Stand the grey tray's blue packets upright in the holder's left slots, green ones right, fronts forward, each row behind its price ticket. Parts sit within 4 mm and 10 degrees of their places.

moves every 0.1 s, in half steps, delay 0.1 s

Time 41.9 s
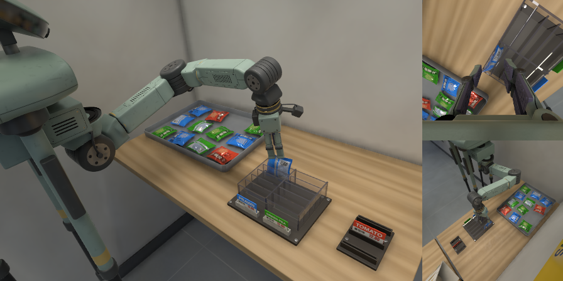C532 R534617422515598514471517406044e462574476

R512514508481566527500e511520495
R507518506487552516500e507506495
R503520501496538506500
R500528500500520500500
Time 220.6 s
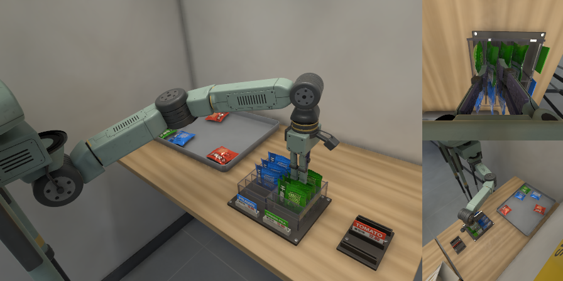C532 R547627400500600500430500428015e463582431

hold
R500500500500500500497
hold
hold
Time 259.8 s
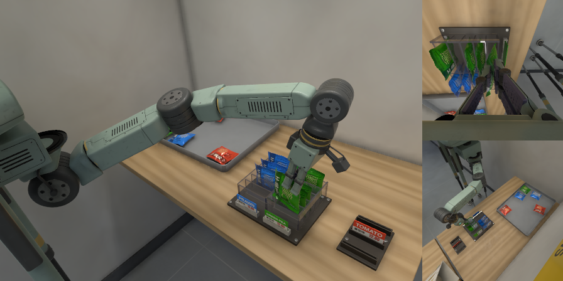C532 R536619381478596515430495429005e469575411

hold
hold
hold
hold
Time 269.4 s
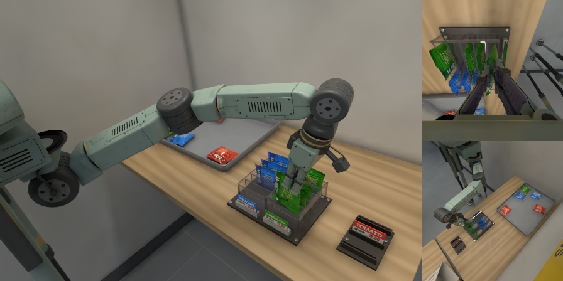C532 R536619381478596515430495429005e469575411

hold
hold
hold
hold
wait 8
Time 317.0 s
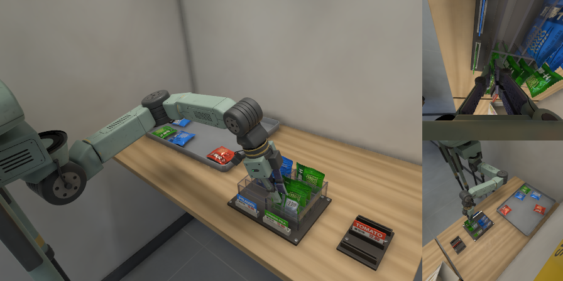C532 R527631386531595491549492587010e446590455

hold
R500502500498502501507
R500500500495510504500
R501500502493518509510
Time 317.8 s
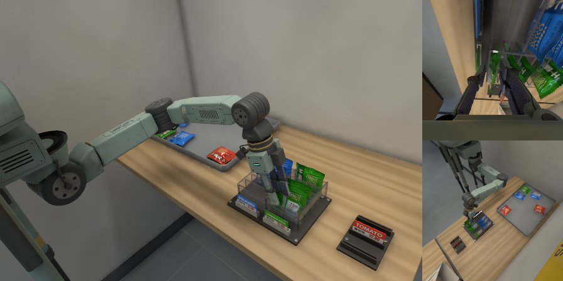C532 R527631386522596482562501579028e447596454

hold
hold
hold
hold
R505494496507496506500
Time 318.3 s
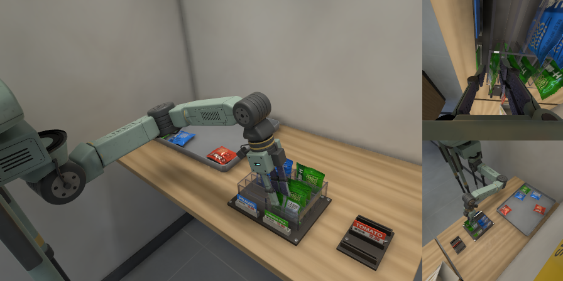C532 R527632386521596481562501578028e448600453

R511492491514492514497
R514492486516492519500
R514496486518492523494
R514500488516492524500
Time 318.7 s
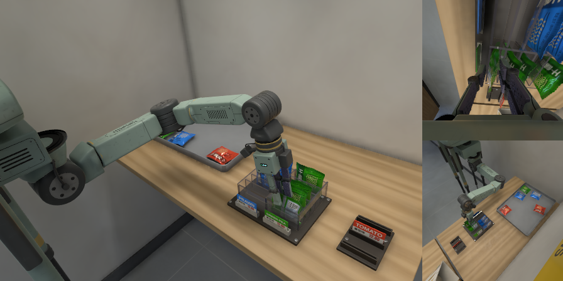C532 R529630384514598489559500581025e454594447

R513502488515492522500
R508506493510494513500
R503510497504498505500
R500510500
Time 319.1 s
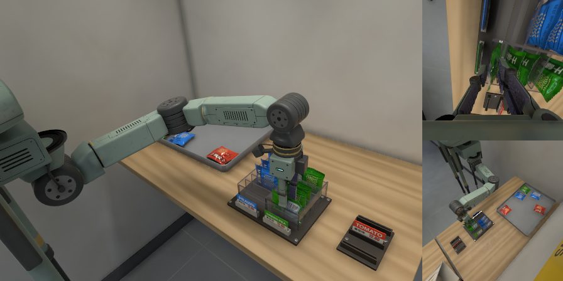C532 R532631382500600500555500584022e462590436

hold
hold
hold
R501500502500500500486
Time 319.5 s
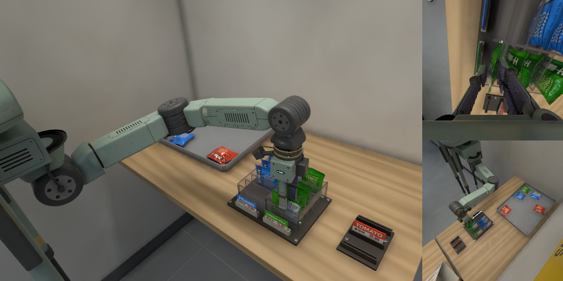C532 R532632382499600500555500584022e462590436

hold
R500500500
hold
hold
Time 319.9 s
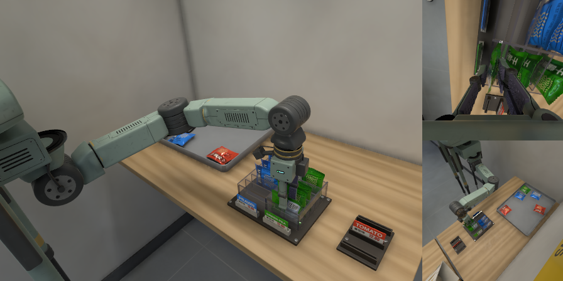C532 R532632382499600500555500584021e462590436

hold
hold
R500500500500500500497
hold
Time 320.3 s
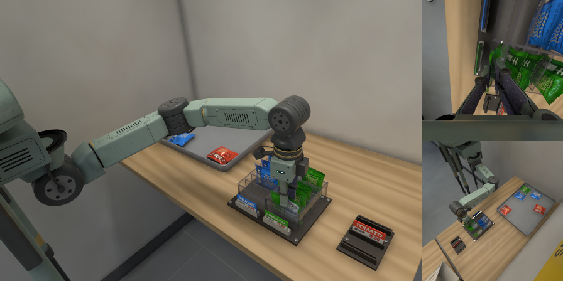C532 R532632382499600500555500584006e462590436

hold
R500496500
R500492500
R501476502e498478496
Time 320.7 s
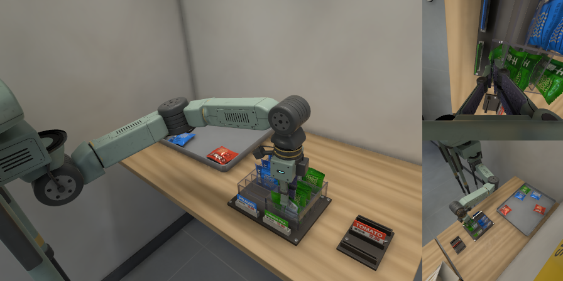C532 R532632382499600501555500584002e462590436

R501458502499498498500e494454496
R499442503499496498500e493448494
R500436504499494498500e495460493
R499440503500488500500
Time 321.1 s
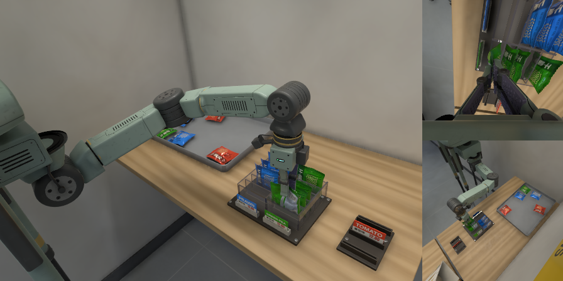C532 R532622383500600500553500585002e461583435

R496442500500478500500
R493456499500480500500
R496478502500488500500
R500496500
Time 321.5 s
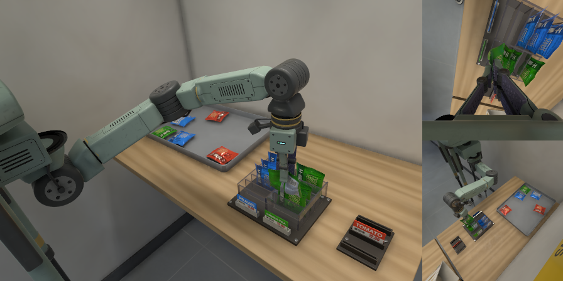C532 R531612383500600500543500591002e460577434

hold
R500500500
hold
hold
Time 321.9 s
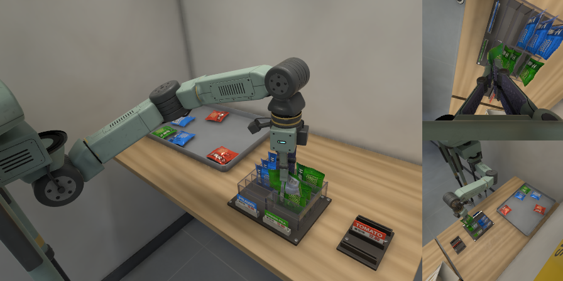C532 R531612383500600500542500591002e460576433

hold
hold
hold
hold
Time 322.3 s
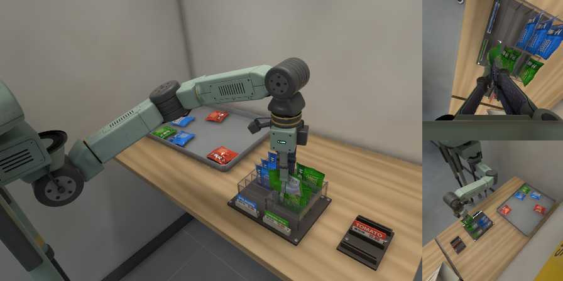C532 R531612383500600500542500591002e460576433

hold
hold
hold
hold
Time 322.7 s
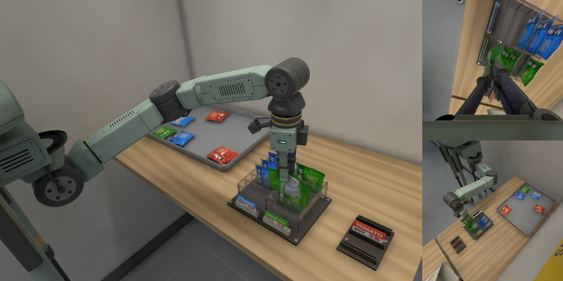C532 R531612383500600500542500591002e460576433

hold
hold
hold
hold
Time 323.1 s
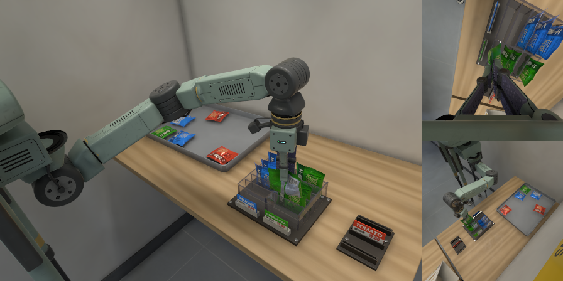C532 R531612383500600500542500591002e460576433

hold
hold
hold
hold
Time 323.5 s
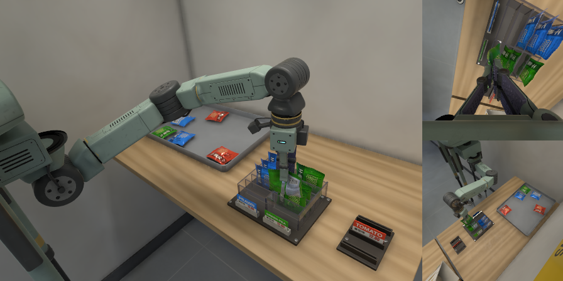C532 R531612383500600500542500591002e460576433

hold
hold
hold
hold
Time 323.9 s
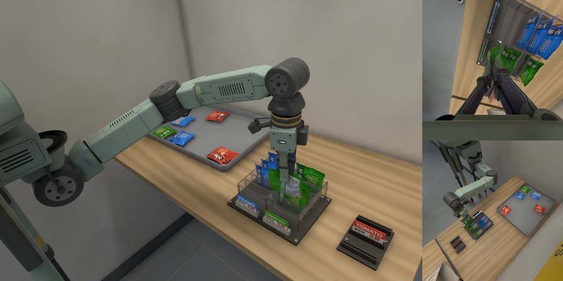C532 R531612383500600500542500591002e460576433

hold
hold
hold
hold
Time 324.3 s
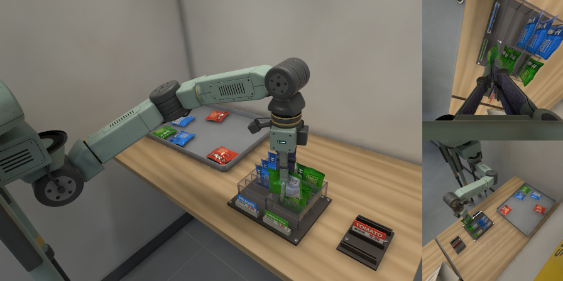C532 R531612383500600500542500591002e460576433

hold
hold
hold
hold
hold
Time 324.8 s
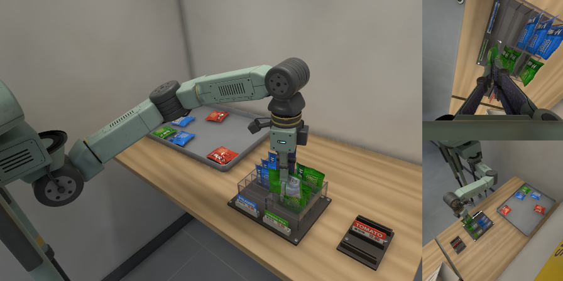C532 R531612383500600500542500591002e460576433

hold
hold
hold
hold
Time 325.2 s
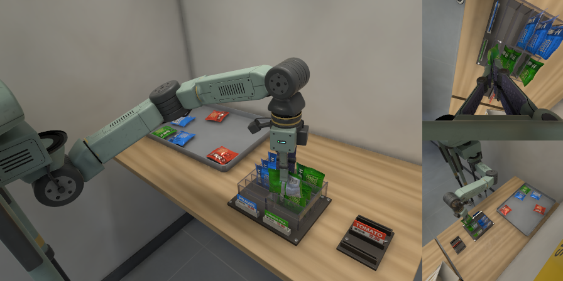C532 R531612383500600500542500591002e460576433

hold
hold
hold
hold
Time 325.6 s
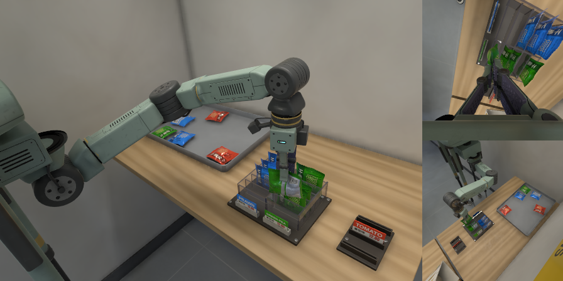C532 R531612383500600500542500591002e460576433

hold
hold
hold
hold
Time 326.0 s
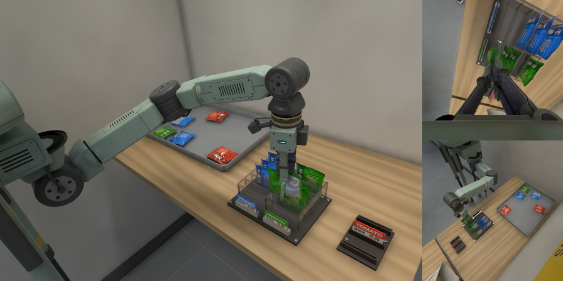C532 R531612383500600500542500591002e460576433

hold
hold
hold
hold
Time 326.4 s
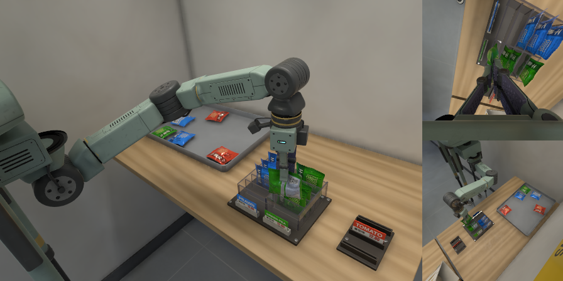C532 R531612383500600500542500591002e460576433

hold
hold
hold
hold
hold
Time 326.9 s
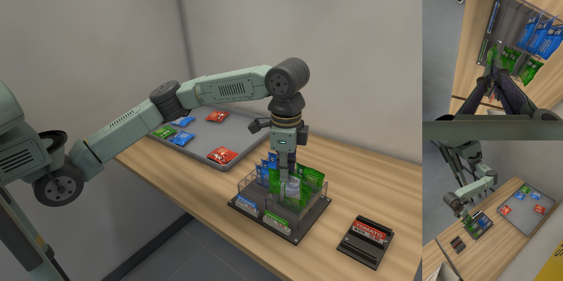C532 R531612383500600500542500591002e460576433

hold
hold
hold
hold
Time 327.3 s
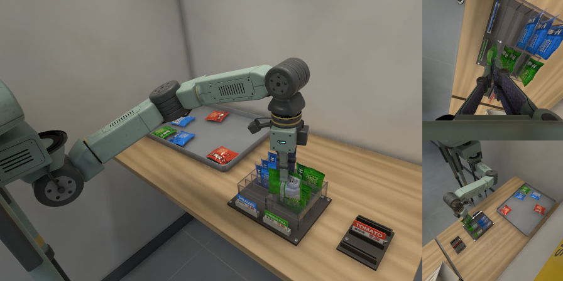C532 R531612383500600500542500591002e460576433

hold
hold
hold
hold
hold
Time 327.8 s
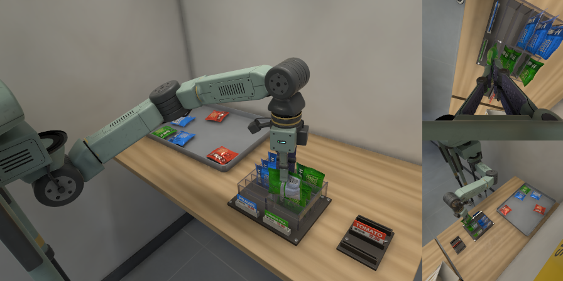C532 R531612383500600500542500591002e460576433

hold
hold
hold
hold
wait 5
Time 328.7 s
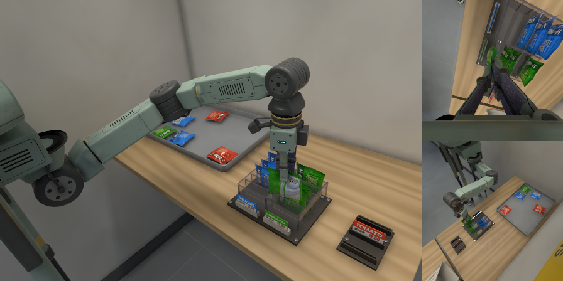C532 R531612383500600500542500591002e460576433

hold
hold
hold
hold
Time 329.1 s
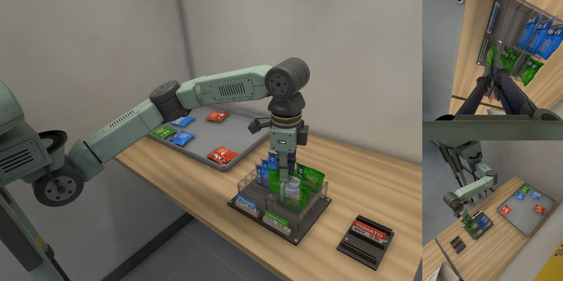C532 R531612383500600500542500591002e460576433

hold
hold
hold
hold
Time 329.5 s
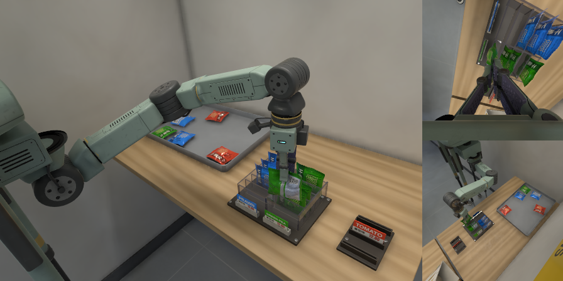C532 R531612383500600500542500591002e460576433

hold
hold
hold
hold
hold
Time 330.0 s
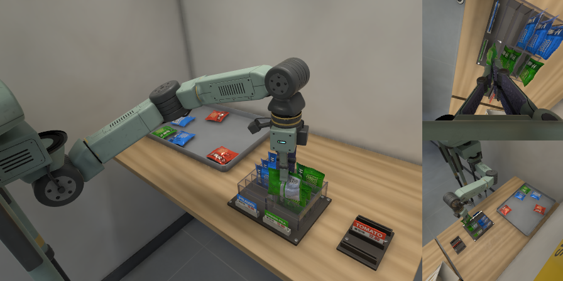C532 R531612383500600500542500591002e460576433

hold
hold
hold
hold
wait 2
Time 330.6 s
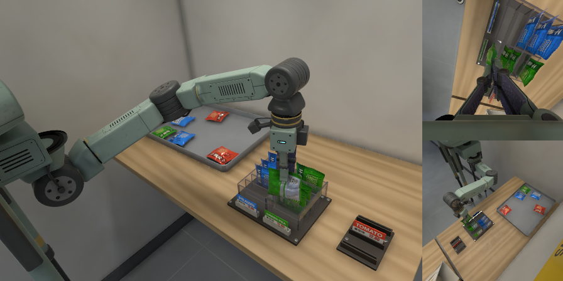C532 R531612383500600500542500591002e460576433

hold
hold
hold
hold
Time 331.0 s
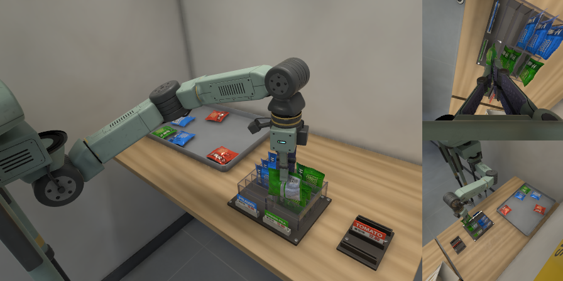C532 R531612383500600500542500591001e460576433

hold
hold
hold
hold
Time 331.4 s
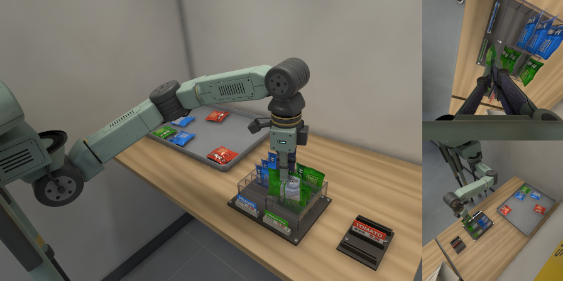C532 R531612383500600500542500591001e460576433

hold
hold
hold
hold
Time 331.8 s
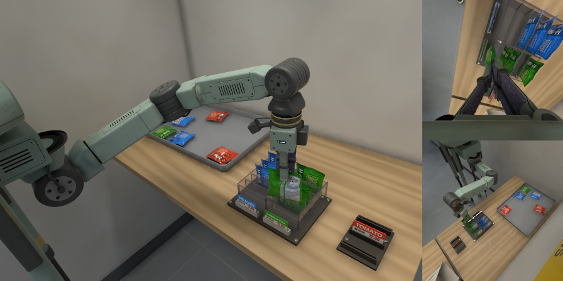C532 R531612383500600500542500591001e460576433

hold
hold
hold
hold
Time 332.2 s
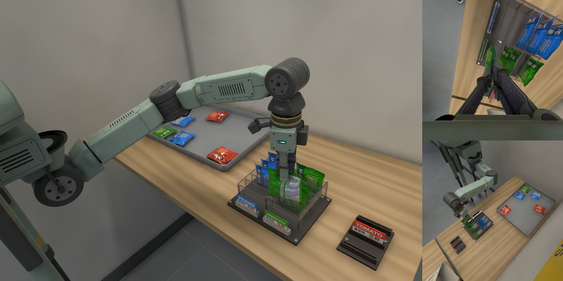C532 R531612383500600500542500591001e460576433

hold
R487466510
R475438523500496500500
R468444548500474500500
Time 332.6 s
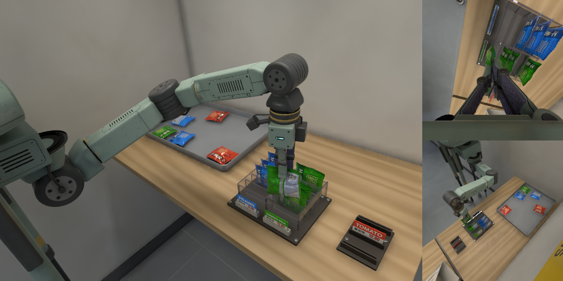C532 R528605385500600500541500591001e458573435

R467476567500448500500
R469496577500432500500
R467502578500426500500
R468502576501426502500
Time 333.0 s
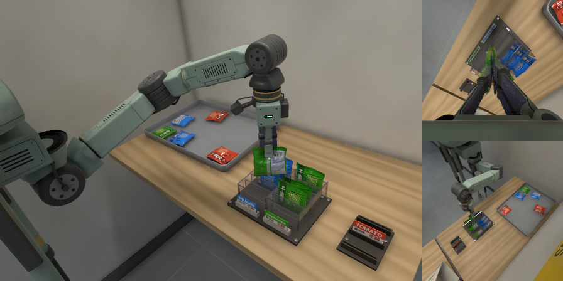C532 R523602398501600500504500600001e451571443

R468504580501424502500
R469504577498424501500
R468502576500426500500
R469502577500426500500
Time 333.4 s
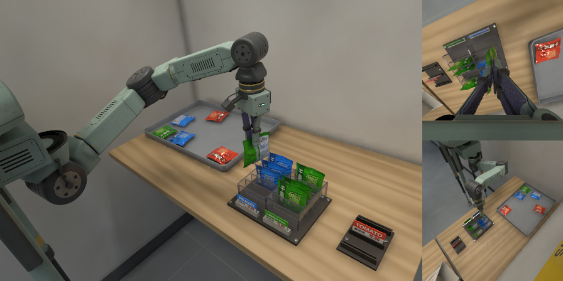C532 R516603415501600500451501587001e440570453

R469502577501426502500
R469502577501424502500
R469502577502426499500
R470504579507424491500
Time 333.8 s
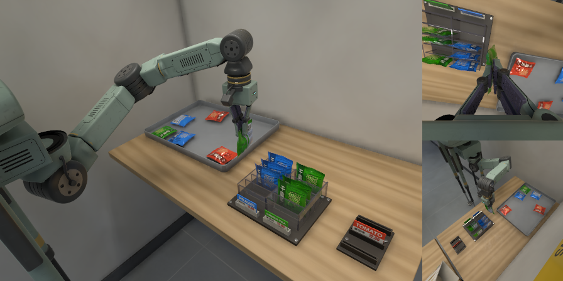C532 R509604431500600500413500549001e429568460

R470502579512426482500
R470502579515426474500
R470502579516426470500
R472506580514426464500e421514528
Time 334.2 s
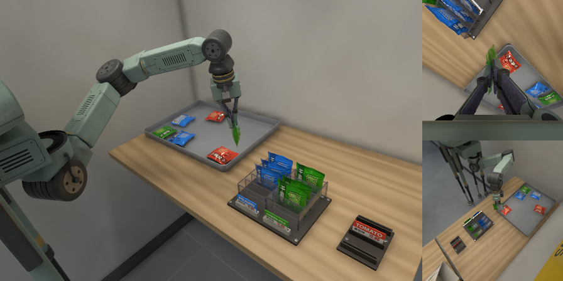C532 R503604448512599512401512498001e414565466

R477510581510426461500e423528529
R483520580507428458500e427528523
R489526578507434458500
R495538578509452459500
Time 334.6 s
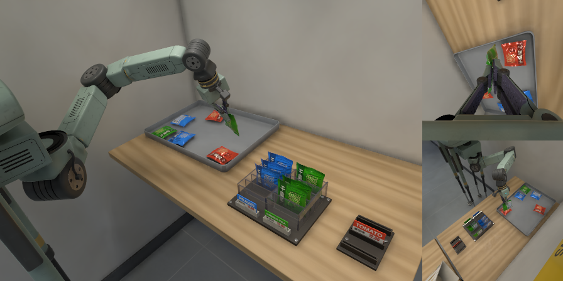C532 R499607465529591529422540452002e398568471

R499546578515472462500
R505552580521488468500
R505554582527496470500
R505552580530500473500
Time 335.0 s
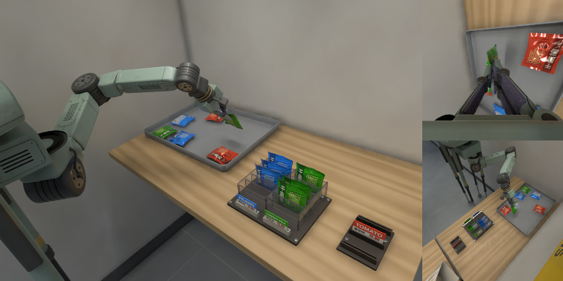C532 R499617482545577545446564445002e385576474

R505552580530500473500e456552509
R505552580528500473500e460556508
R506552578528502473500
R505546565525502477500
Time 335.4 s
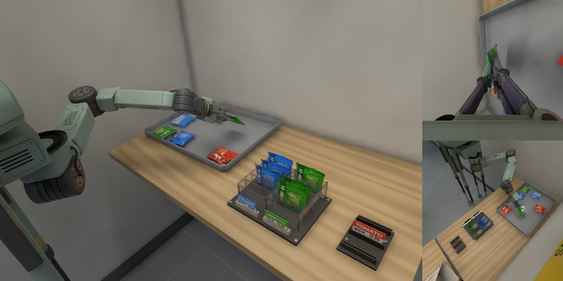C532 R500628498558556559460583460002e377586476

R501538551520500481500
R501520530
hold
R501500502502500499500
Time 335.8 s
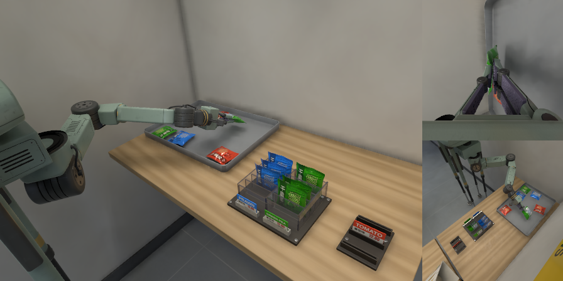C532 R501634507564543564470590470002e372600477

hold
hold
hold
hold
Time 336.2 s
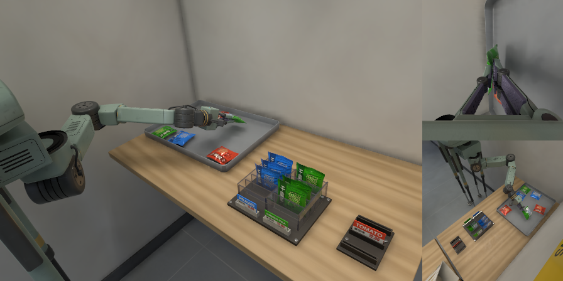C532 R501634507564542565470591470002e372600477

hold
hold
hold
hold
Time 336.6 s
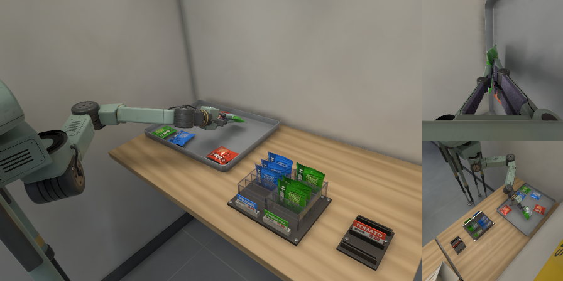C532 R501634507564542565470591470002e372600477

hold
hold
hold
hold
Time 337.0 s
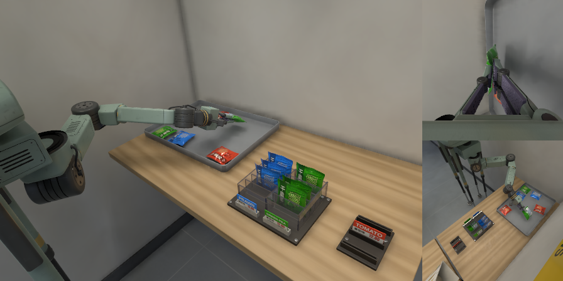C532 R501634507564542565470591470002e372600477

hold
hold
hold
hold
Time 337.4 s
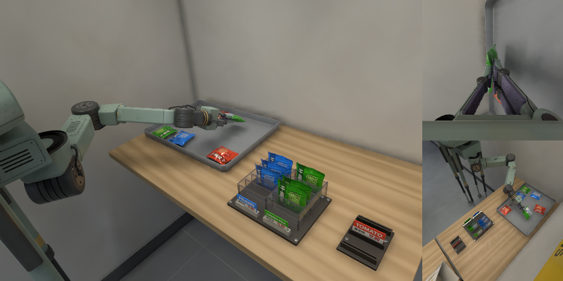C532 R501634507564542565470591470001e372600477

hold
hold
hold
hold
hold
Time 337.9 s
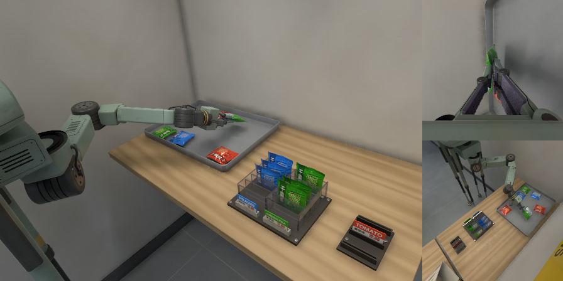C532 R501634507564542565470591470001e372600477

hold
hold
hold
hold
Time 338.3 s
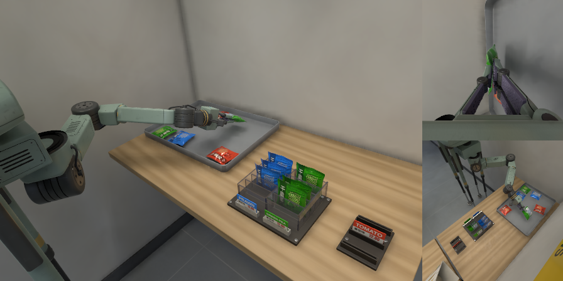C532 R501634507564542565470591470001e372600477

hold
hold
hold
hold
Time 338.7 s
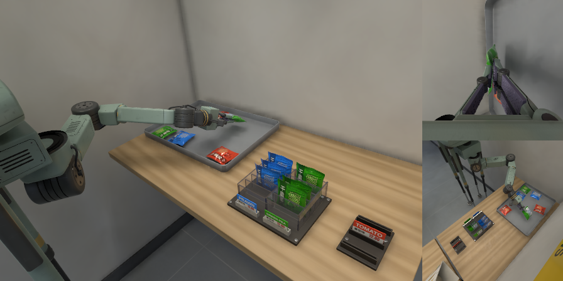C532 R501634507564542565470591470001e372600477

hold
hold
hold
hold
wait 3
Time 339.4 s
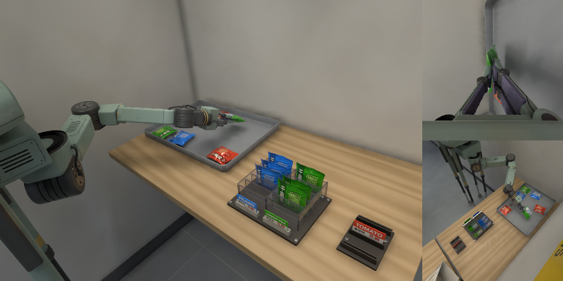C532 R501634507564542565470591470001e372600477

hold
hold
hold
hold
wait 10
